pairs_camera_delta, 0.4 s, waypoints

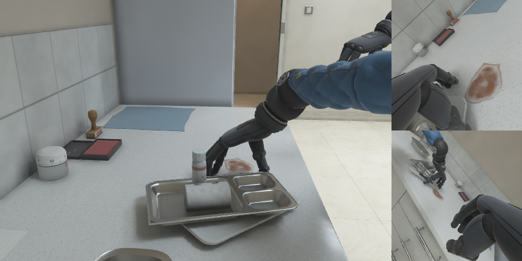R 410 -134 918, -27 90 35, -92 -12 -38, 23, tips 17 27 123, 25 66 124, 6 67 125, -13 40 66. L 91 91 742, 1 94 34, 95 10 -31, 96, tips 17 13 122, 29 -103 125, 6 -107 125, -18 -107 121. Camera 345, -1 -95 -33

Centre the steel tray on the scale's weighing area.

R: position x=+0 y=+0 z=+0 grip=+1 thumb thumb_x=+0 thumb_y=+0 thumb_z=+0 index index_x=+0 index_y=+0 index_z=+0 middle middle_x=+0 middle_y=+0 middle_z=-1 ring ring_x=+0 ring_y=+0 ring_z=-1 | L: position x=+9 y=-120 z=-39 grip=-1 thumb thumb_x=+0 thumb_y=+0 thumb_z=+0 index index_x=+0 index_y=-4 index_z=-2 middle middle_x=+0 middle_y=+0 middle_z=+0 ring ring_x=+0 ring_y=+0 ring_z=+0
